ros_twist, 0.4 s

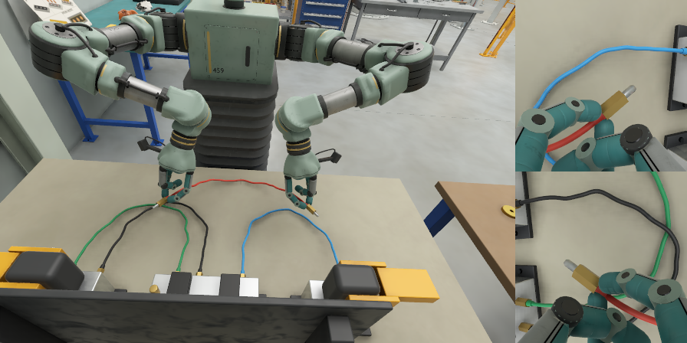R 499 -136 961, 38 -29 -88, -71 52 -48, 16, tips 0 28 102, 9 1 142, -11 2 144. L 497 237 961, 37 26 -89, 73 51 45, 16, tips 0 -28 102, 10 -3 144, -10 -2 145. Base. Camera 932 69 1484, -72 4 -69, -1 100 7

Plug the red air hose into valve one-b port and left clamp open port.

right_twist: {linear: {x: 0.124, y: 0.198, z: -0.028}, angular: {x: 0.02, y: 0.02, z: 0.55}}
right_gripper: {position: 0.001}
right_thumb: {thumb_x: 0.000, thumb_y: 0.000, thumb_z: 0.000}
right_index: {index_x: 0.000, index_y: 0.000, index_z: 0.000}
right_middle: {middle_x: 0.000, middle_y: 0.000, middle_z: 0.000}
left_twist: {linear: {x: 0.127, y: 0.000, z: -0.029}, angular: {x: -0.02, y: 0.04, z: -0.58}}
left_gripper: {position: 0.001}
left_thumb: {thumb_x: 0.000, thumb_y: 0.000, thumb_z: 0.000}
left_index: {index_x: 0.000, index_y: 0.000, index_z: 0.000}
left_middle: {middle_x: 0.000, middle_y: 0.000, middle_z: 0.000}
cmd_vel: {linear: {x: 0.000, y: 0.000}, angular: {z: 0.000}}
